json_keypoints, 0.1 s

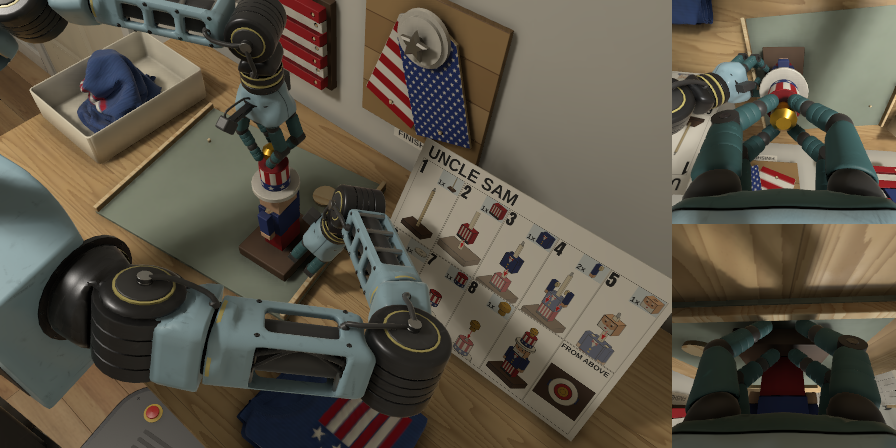R 429 -189 37, 3 45 -89, -100 4 -1, 23, tips 18 -20 130, 19 20 130, -19 12 128, -19 -13 128. L 434 -125 263, 0 0 -100, 9 100 0, 9, tips 19 11 131, 19 -13 132, -19 -12 131, -19 11 131. Base. Camera -70 -560 935, 51 32 -80, 53 -85 -1
{"right": {"points": [425.6, -242.2, 144.4, 450.1, -189.6, 37.1, 407.2, -187.9, 36.8], "thumb": [18.1, -19.6, 130.4], "index": [18.6, 19.5, 129.9], "middle": [-18.6, 12.4, 127.6], "ring": [-18.6, -12.7, 127.8]}, "left": {"points": [433.3, -124.9, 383.5, 434.8, -110.5, 263.5, 432.3, -139.0, 263.5], "thumb": [18.8, 11.5, 131.3], "index": [18.6, -13.4, 131.6], "middle": [-18.6, -11.7, 130.8], "ring": [-18.6, 11.2, 131.1]}, "base": [0.0, 0.0, 0.000]}

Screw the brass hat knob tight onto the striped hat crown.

{"right": {"points": [425.8, -244.1, 138.0, 452.0, -192.6, 30.2, 404.4, -190.6, 30.1], "thumb": [18.1, -22.1, 130.8], "index": [18.6, 21.0, 130.6], "middle": [-18.6, 21.4, 130.7], "ring": [-18.6, -21.1, 130.9]}, "left": {"points": [434.9, -125.4, 382.1, 441.3, -117.5, 262.1, 428.8, -133.1, 262.1], "thumb": [18.8, -2.2, 124.7], "index": [18.6, 9.3, 119.5], "middle": [-18.6, 7.3, 120.7], "ring": [-18.6, -8.8, 120.1]}}
